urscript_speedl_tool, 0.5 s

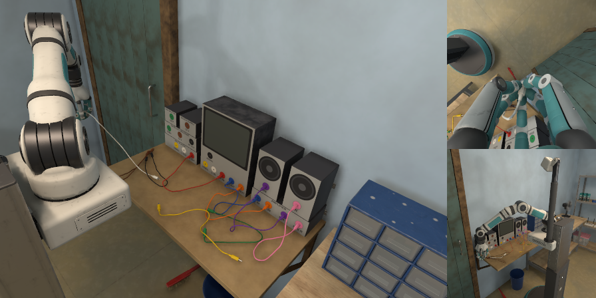R -596 638 1174, 0 100 1, 73 -1 69, 7, tips 0 -12 145, 18 -5 146, 7 9 146, -5 8 145, -10 -2 144. Base. Camera 853, 4 55 83, 100 -7 0

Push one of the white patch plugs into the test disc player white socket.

speedl(in_tool([-0.105, 0.063, -0.202, -0.01, 0.03, 0.50]), a=5)
rq_move(250)
set_thumb([0.000, -0.001, 0.000])
set_index([0.000, 0.000, 0.000])
set_middle([0.001, 0.004, 0.002])
set_ring([0.000, 0.001, 0.002])
set_little([-0.001, 0.005, -0.002])
set_base([0.000, 0.000, 0.000])
